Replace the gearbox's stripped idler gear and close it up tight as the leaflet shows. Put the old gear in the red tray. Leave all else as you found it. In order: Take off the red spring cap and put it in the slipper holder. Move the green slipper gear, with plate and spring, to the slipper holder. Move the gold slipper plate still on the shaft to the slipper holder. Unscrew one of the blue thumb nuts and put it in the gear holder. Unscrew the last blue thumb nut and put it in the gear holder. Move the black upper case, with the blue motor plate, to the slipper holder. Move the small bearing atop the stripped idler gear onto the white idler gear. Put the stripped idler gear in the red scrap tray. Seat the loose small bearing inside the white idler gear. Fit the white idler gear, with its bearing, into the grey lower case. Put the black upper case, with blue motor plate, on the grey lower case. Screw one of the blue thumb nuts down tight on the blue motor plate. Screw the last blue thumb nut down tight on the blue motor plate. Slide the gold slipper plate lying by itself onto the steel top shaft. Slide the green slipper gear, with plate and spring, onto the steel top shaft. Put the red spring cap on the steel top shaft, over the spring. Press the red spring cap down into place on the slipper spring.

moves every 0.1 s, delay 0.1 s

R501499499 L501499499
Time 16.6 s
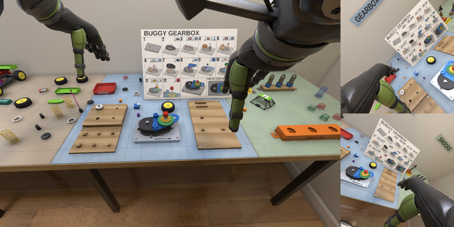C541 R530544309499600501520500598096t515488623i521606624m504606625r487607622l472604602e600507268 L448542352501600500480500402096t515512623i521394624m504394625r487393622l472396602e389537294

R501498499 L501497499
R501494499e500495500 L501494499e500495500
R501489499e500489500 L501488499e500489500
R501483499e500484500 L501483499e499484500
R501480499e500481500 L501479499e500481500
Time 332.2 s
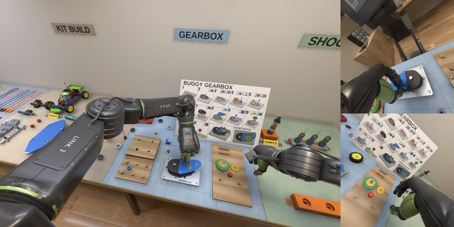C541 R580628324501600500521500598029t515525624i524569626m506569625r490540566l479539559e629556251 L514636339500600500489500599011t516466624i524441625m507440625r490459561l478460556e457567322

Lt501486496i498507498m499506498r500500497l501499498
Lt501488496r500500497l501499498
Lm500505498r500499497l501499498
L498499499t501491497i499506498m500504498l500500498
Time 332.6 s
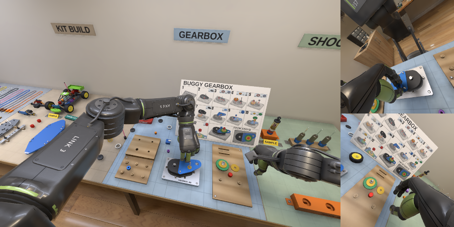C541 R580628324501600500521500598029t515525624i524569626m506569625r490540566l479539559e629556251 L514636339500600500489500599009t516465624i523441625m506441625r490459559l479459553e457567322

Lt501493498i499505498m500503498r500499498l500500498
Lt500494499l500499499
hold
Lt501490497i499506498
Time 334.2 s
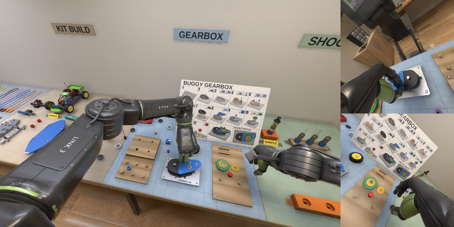C541 R580628324501600500521500598029t515525624i524569626m506569625r490540566l479539559e629556251 L512638340500600500489500599009t515465624i524442625m506440625r490458558l478459553e456568322

L499503499t501492498m500504499r500499498
L499503499t502488497i498507498m500506498
L499503499t502487496
L498503499t501489497i499507498m500504498
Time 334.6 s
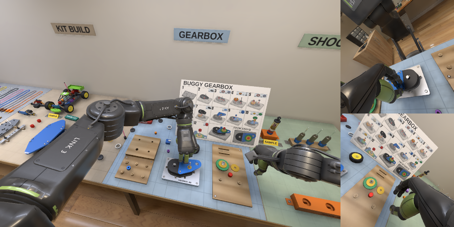C541 R580628324501600500521500598029t515525624i524569626m506569625r490540566l479539559e629556251 L512639340500600500489500599009t516465624i523442625m506441625r490457557l478459552e457569322

L498502499t501492497i499506498m500503498l500499499
Lt500495499i499504499m500502499
Lt501496499r500501501l501500501
Lm500501500r500501502l501501502
L498499500501502500500t501497499i500503499r500501502l501501502
L498500500501511500500t500498499i500502499r500501503l500501502
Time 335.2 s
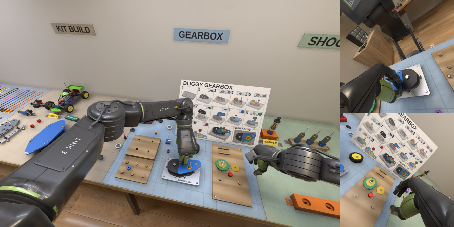C541 R580628324501600500521500598029t515525624i524569626m506569625r490540566l479539559e629556251 L512640339500600500489500599010t515466624i523442626m506440625r490458557l478459552e457569322

L499501500501524500500r500501503l500501503
L499501500501539501500
L498501500501550501500t501494499i499505499m500503499
L498501500501555501500t502489497i499507498m500505498r500500499l501500499e527507490
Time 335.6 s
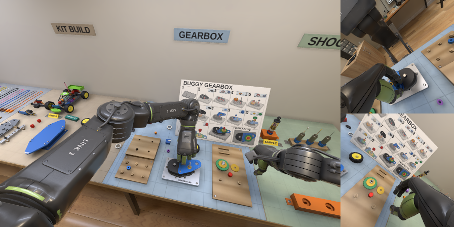C541 R580628324501600500521500598029t515525624i524569626m506569625r490540566l479539559e629556251 L512640340500600501522499598010t515466624i524441625m506440625r490459561l478460555e465569321

L498500500501556501500t502485495i499508497m500507497r500499497l501499498e516510493
L498501500500556500500t502488496i499507497m500506497e506506497
L498501499501556500500t501490497i499505498m500504498r500499497l500499498e497501501
L498499499501556500500t501491498i499504499m500503499l500500498e494488505
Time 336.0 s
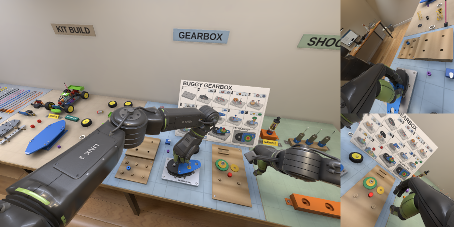C541 R580628324501600500521500598029t515525624i524569626m506569625r490540566l479539559e629556251 L512641340501600500586500551008t515465624i524443625m506441624r490458559l479459554e472571318

L498500499501557501500t501489497r500499498l500499498
L498500498501556501500e488477506
L498499498501556500500t501491497i499503499m501502500
L498500498500556500500t500493498i499502499m501501500e476483507
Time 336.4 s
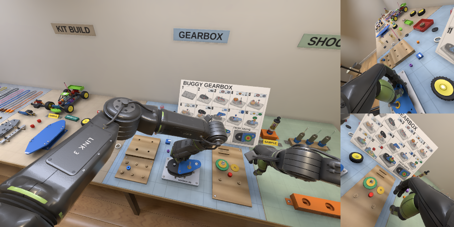C541 R580629324501600500521500598029t515525624i524569626m506569625r490540566l479539559e629556251 L512641340500600500596500471009t516466624i524443625m506442624r490457556l478458551e467564321

L498499498500555500500t500495498m501500500r500500501l500501501
R498498499500500500500 L498498497500555500500t500496499i499501499r500501502l500501502e465488505
L498498497501556499500t499495499i499502499e460491504
L499499497501556499500t499491497i499505498m500502499
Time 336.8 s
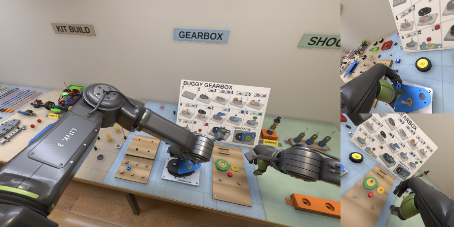C541 R580628324501600500521500598029t515525624i524569626m506569625r490540566l479539559e629556251 L512641340500600499544500410010t517467624i524442625m507441625r490457557l478459552e455557324

L499498497501556499500t499487496i499508497m499504498r499500499l501500500
L498498496500556499500r499499498l501500499
L498498496500555499500t500487496i498509497m500506498e457495494
L498497497501545499500i498510497m500507497l500499499e465503494
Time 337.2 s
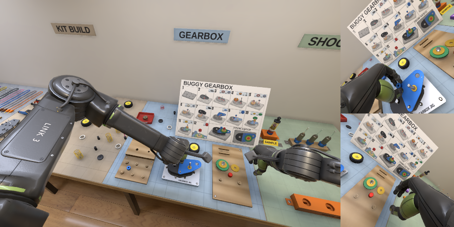C541 R580628324501600500521500598029t515525624i524569626m506569625r490540566l479539559e629556251 L512641339499600500455499411008t516464624i524441625m506440625r490458557l478459552e434551322

L498497497501532498500m500508497l500499499e476506495
L499497497500517498500t500490497i498510497
L500498497499506499500t500493498i498508497m500506498e496503499
Lt500495498m500505498r500500499
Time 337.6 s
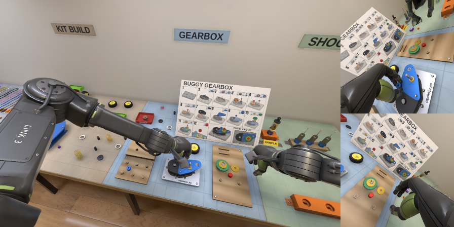C541 R580628324501600500521500598029t515525624i524569626m506569625r490540566l479539559e629556250 L512641339500600501424500435008t516463624i524441626m506439625r490457556l478458551e428552320

Lt500497499i498506498m500504499
Lt500498500i499504499m500503499r500500501l500501501
Li499505499l501501501
L499498497t501497499r500501502
Lt501498499i499504498r500501502l501501501
Lt501499500i499503499m500502499
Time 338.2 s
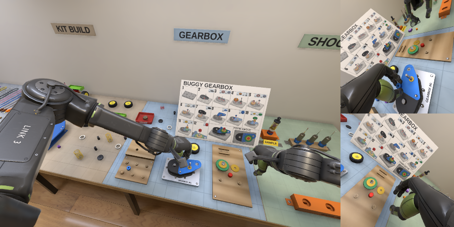C541 R580628324501600500521500598029t515525624i524569626m506569625r490540566l479539559e629556251 L512641339499600500424500435010t515465624i524441626m506438626r490458558l479459552e427553321

L500498498t500499500i500501500m500501500r500499500
L500497498499497500500t500501500i500499500m500499500r500499499l500499499
L500497498499487500500t500503500i500497500m500497500
L500498499500476499500t500505500i500495500m500495500r500500499
L500499500500462500500t500507500i500493499m500494499r500500502l501502502e517516504
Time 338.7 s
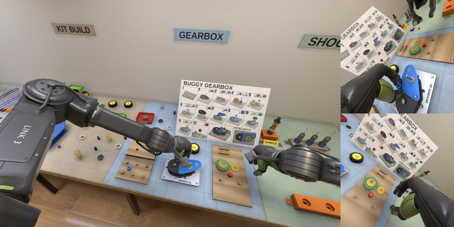C541 R580628324501600500521500598029t515525624i524569626m506569625r490540566l479539559e629556251 L512641339499600499433499426015t515467624i524438626m506436626r490458558l478459552e428556321

L500499501499451500500i500496499m500497499r500499504l500501503
L501499501499445500500m500500499r500500504
R500499499 L500500501499444501500m500502500r500503504l500500502
L500500501500444501500i500501500r500502504l500500502
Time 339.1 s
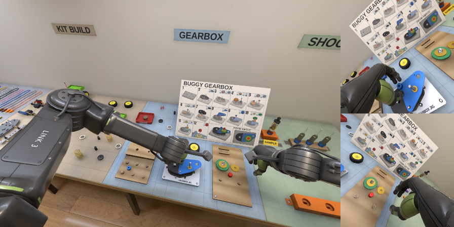C541 R580628324501600500521500598029t515525624i524569626m506569625r490540566l479539559e629556251 L513640340501600499488499401025t515472624i524433625m506432625r490457561l478460555e438562323

L499500500500444501500r500501503
L499500500499444500500r500500502l500500502
L498500500499444500500e539509494
L498500499499445501500e540491495
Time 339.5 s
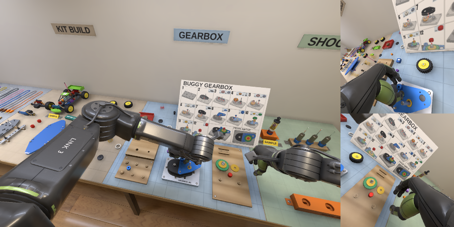C541 R580628324501600500521500598029t515525624i524569626m506569625r490540566l479539559e629556251 L512640340501600500565499424024t515473624i524434625m506433625r490460565l478460557e455570322

L499499500499445501500l501500501e538486495
L500498501500445500500
L499497501500445499500
L497498500499445499500l500501501e511519493
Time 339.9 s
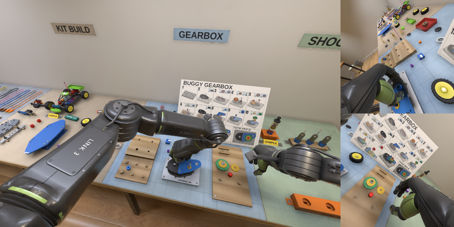C541 R580628324501600500521500598029t515525624i524569626m506569625r490540566l479539559e629556251 L512640340500600500600500495024t515473624i524434625m506433625r490460566l479460558e469568320

L497499500499444500500
L498500500500445500500
L498500499500445500500
L498499499500445500500e480503504
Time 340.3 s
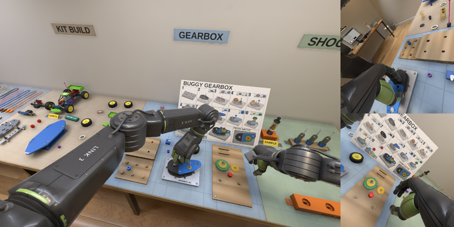C541 R580628324501600500521500598029t515525624i524569626m506569625r490540566l479539559e629556251 L512640340500600500571500570024t515473624i524434625m506433625r490460566l478461559e472575317

L498499499500447500500
L498497499500456499500
L498498498499468499500
L498498499500483500500
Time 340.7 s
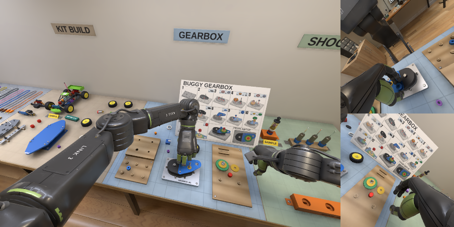C541 R580628324501600500521500598029t515525624i524569626m506569625r490540566l479539559e629556251 L512640340500600500499500600024t515473624i524434625m506433625r490460566l478461559e457577320

L499499499500494500500
hold
hold
Lt500496500i500504500m500505500
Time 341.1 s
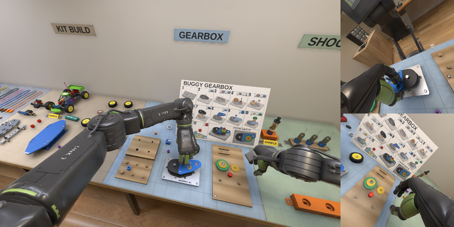C541 R580628324501600500521500598029t515525624i524569626m506569625r490540566l479539559e629556251 L512640340499600500488500599024t515473624i524434625m506433625r490460566l478461559e456578320

L498499499501502500500
Lt500496500i500504500m500505500
L499499499500504500500t500496500i500504500m500501500
L499499500500513500500t500499500i499500500m500502499
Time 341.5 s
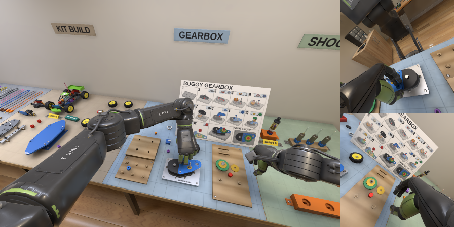C541 R580628324501600500521500598029t515525624i524569626m506569625r490540566l479539559e629556251 L512640340500600501490499599016t515469624i524438625m506437626r490460566l478461559e456578320

L499499500500524500500t501494498i499502499m500504498r500500499l501500499
L500500500501538500500t501489496i499504498m500507497r500500497l501500497
L499500500501549500500t501487496i499506498m500508497
L498499500501554500500t500495498i499503499m500505498r500500497l501500497
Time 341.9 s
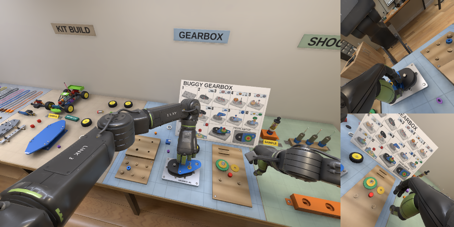C541 R580628324501600500521500598029t515525624i524569626m506569625r490540566l479539559e629556251 L512640340500600500524500597010t516464623i523440625m506439625r490460565l479461558e465576319

L498499499501555500500t500494498i499504499m500506498r500500497
L498499499501555501500i500503499m500505498l501499498
L497500499501555501500t501491497i500503499m500505498r500500497l500500498
L498499499501556500500t501489496i500503499m500506498l500500498
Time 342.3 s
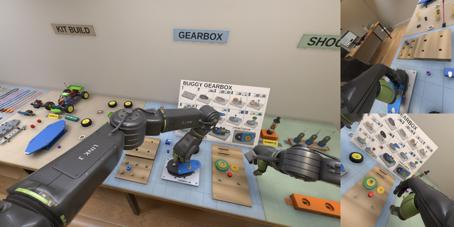C541 R580628324501600500521500598029t515525624i524569626m506569625r490540566l479539559e629556251 L512640340500600500587499549010t515465623i523441624m506440625r490460561l479461555e471572318

L498499499500555500500t501488496i499503499r500499497l500500498
L498499499500555500500t501486496i499504499m500506498l500499498
L498499499500555500500
L498499499501555500500r500499499l500499499
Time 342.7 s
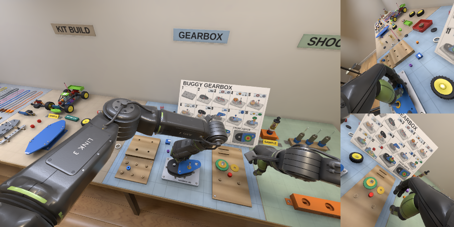C541 R580628324500600500521500598029t515525624i524569626m506569625r490540566l479539559e629556251 L512640340500600500595500470009t516465623i523442624m506441625r490459558l479460552e466565321

L498499499501555500500
L498499498500555499500e466485505
L498499498500555499500r499499499l500499499e460490504
L498498498500555499500
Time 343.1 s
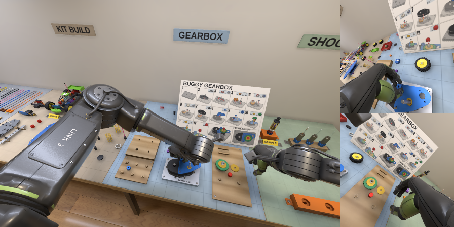C541 R580628324500600500521500598029t515525624i524569626m506569625r490540566l479539559e629556251 L512641340500600500543500410009t517465624i523441624m506441625r490459557l479459551e455557324

L499498498500555499500
L499499498500555499500t498487495i499505498r500499499
L499498497500553499500e457496494
Re500500501 L498498497500544498500e464504494
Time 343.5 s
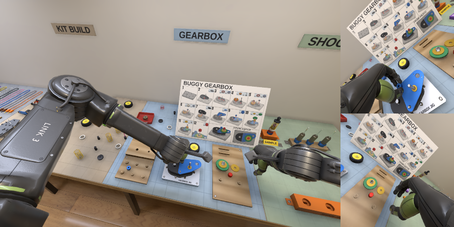C541 R580628324501600500521500598029t515525624i524569626m506569625r490540566l479539559e629556251 L513641340499600500464499407009t517464623i523441625m506440625r490458556l478458551e438551323

L499498498500532498500e474507495
L500498499500517498500t499490496i499507498m500509496
L500498499500506498500
Lt498494498i500504499m500506497
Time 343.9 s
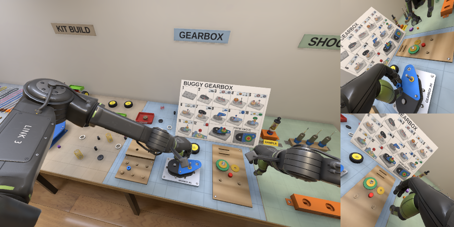C541 R580628324501600500521500598029t515525624i524569626m506569625r490540566l479539559e630556250 L512641339499600500424499435009t516463623i523440624m506439625r490457556l478458550e428553321

L500498498t499493498
Lt499494498i499503499m500505498
L500498498500499500500t500497500i499501500m500502500
L500498498499497500500t501501500i500499500m500499500
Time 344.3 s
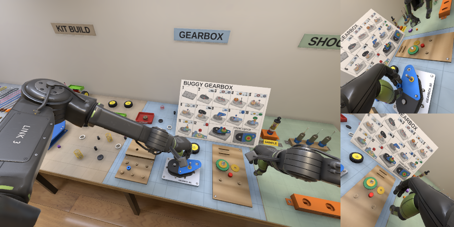C541 R580628324501600500521500598029t515525624i524569626m506569625r490540566l479539559e630556250 L512641339500600500424500435009t515464623i524441625m506439625r490457556l478458550e427553321

L500498499499488500500t501503500i500497500m500497500
L500499499500476500500t501503500i500496500m500496500
L499500500500462500500i500497500
L500500501499451500500t500502500m500498500r500501501l500501501e530520505
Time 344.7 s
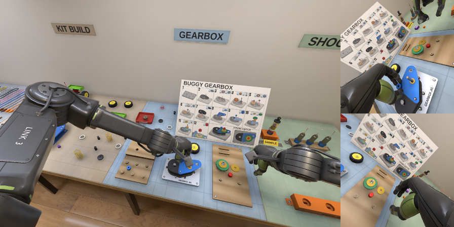C541 R580628324501600500521500598029t515525624i524569626m506569625r490540566l479539559e630556251 L513640339500600499437499422015t516467623i524438625m506436626r490457556l478458550e428556321

L500499501499445501500t499503500i500498500r500501502l501503503
L500499501500444501500t499504501r500500505l500501504
L499500501500445501500r500501504l500501503
L498500500500444501500r500502507l501500506
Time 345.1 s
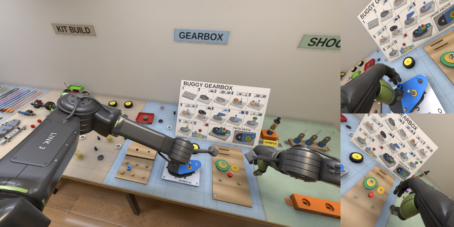C541 R580629324501600500521500598029t515525624i524569626m506569625r490540566l479539559e629557251 L513641340501600499508499400021t515470624i524435625m506434626r490458558l478460553e442565323

L498500500499444501500t500501500r500501505
L498501500499444500500i500499501r500500504e539507495
L498501500499444500500r500500502e539490496
L498499500499444501500e537486495
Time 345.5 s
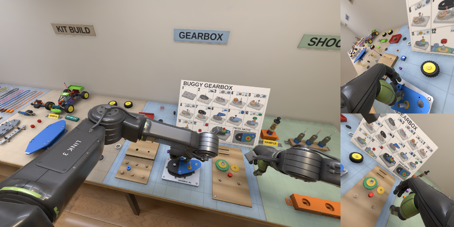C541 R580628324501600500521500598029t515525624i524569626m506569625r490540566l479539559e629556251 L512641340501600499579499438023t515472624i524434625m506434626r490459565l479461559e459571321

L499497500500445500500
L499498500500445500500
L498499500499445500500
L498499500499445500500
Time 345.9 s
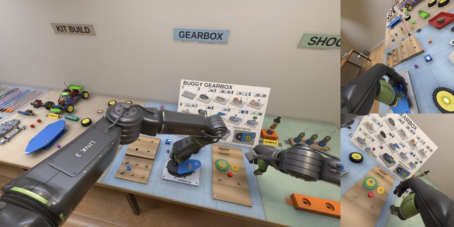C541 R580628324501600500521500598029t515525624i524569626m506569625r490540566l479539559e629556251 L512640340500600500599500516024t515473624i524434626m506434626r490460566l479461559e470570319

L498499500500444500500
L498499500500444500500
L498499499500445499500
L498499499500447499500
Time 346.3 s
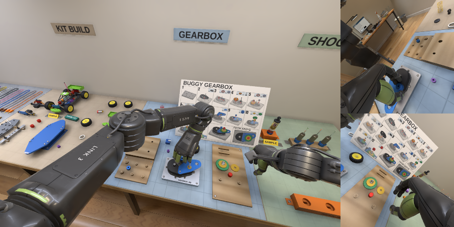C541 R580628324501600500521500598029t515525624i524569626m506569625r490540566l479539559e629556251 L512640340500600500547500588024t515473624i524434626m506434626r490460566l479461559e467576319

L498498499500456500500
L498498499500468500500
L499499498500483499500
hold
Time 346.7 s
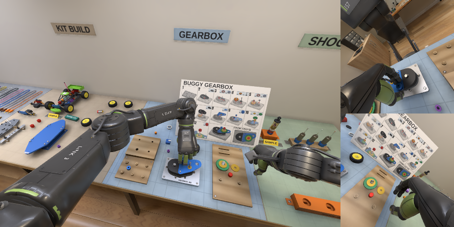C541 R580628324501600500521500598029t515525624i524569626m506569625r490540566l479539559e629556251 L512640340499600500494500600024t515473624i524434626m506434626r490460566l479461559e458578320

L499499499500500500500
hold
hold
Lt500495500i500507499m500506499
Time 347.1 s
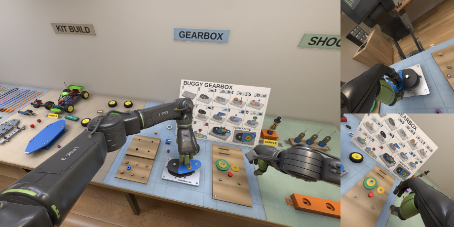C541 R580628324500600500521500598029t515525624i524569626m506569625r490540566l479539559e629556251 L512640340500600500489500599024t515473624i524434626m506434626r490460566l479461559e456578320

L498499499500501500500
L498499499500502500500i500505500m500505500
L499499499500504500500t500499500i499500500m500501500
L499499500501512500500t501495498i499502499m500502498r500500499l500500499
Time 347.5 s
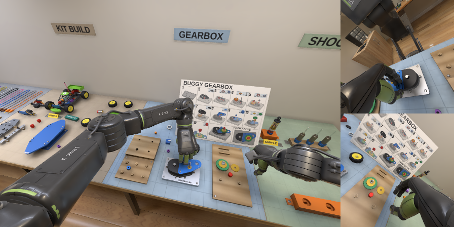C541 R580628324501600500521500598029t515525624i524569626m506569625r490540566l479539559e629556251 L512640340500600500491500600014t515468624i524439625m506438626r490460566l479461559e457578320

L499499500501524500500t501489496i499505498m500505497r500500497l500500497
L499499500501538500500t501486495i499507498m500507497
L499499500501549500500t501491497i499505498m500506498r500500497l501500497
L498499500501554500500i499506499m500507498r500500497
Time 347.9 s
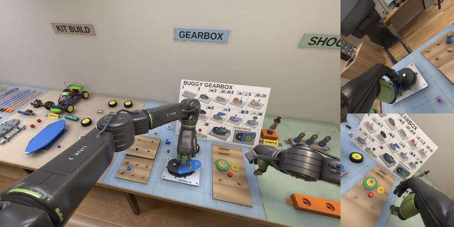C541 R580628324501600500521500598029t515525624i524569626m506569625r490540566l479539559e629556251 L512640340500600500533499594009t516464623i523440625m506439625r490460563l479460556e468575318

L498499499501555501500t501491497i499506498r500500497l500499498
L498499499501556501500t501489496m500507497r500500497l500500498
L497500500500555500500t501488496r500500497l500500498
L498500500500555500500l500499498
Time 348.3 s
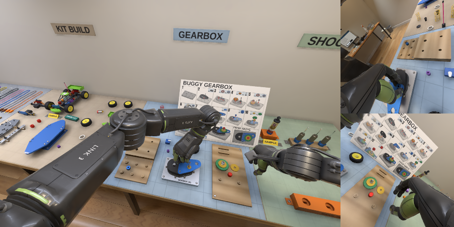C541 R580628324501600500521500598029t515525624i524569626m506569625r490540566l479539559e629556251 L512640340500600501587500549009t516465623i523441625m506440625r490460560l479460554e471572318

L498499499501555500500t501487496r500499498l500499498
L498499499501555500500e485479507
L498499499500554500500
L498499499500555500500t500486495i500504499r499499499l500499499
